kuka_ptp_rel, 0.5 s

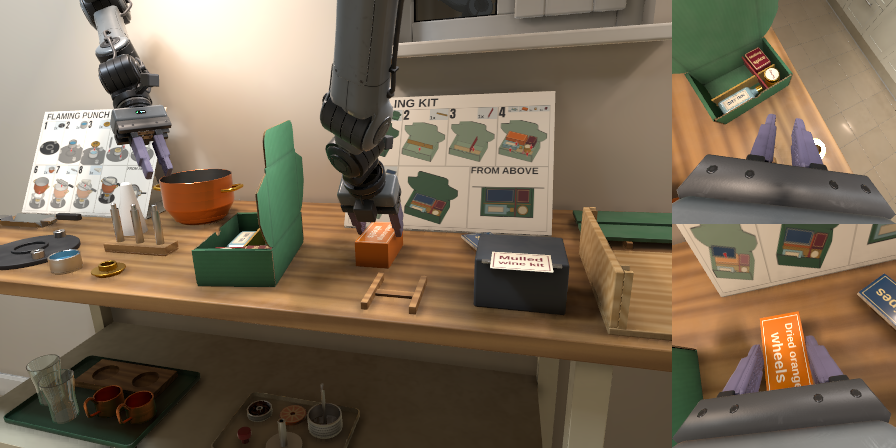R joints 33 54 -102 89 13 -17 -115, 388 -262 56, 53 30 -79, 49 -87 0, 60. L joints 46 44 -126 126 -2 -32 -151, 110 28 180, -5 -61 -79, -100 8 0, 25. Torso joints 788. Base. Camera -228 -868 336, 62 73 -30, 75 -66 -6

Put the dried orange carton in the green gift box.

R: PTP_REL {A1 2.85, A2 3.35, A3 -1.55, A4 5.69, A5 -0.92, A6 -2.20, A7 0.42}
R: GRIP(56.7)
L: PTP_REL {A1 0.03, A2 0.04, A3 -0.01, A4 0.13, A5 -0.03, A6 -0.08, A7 0.02}
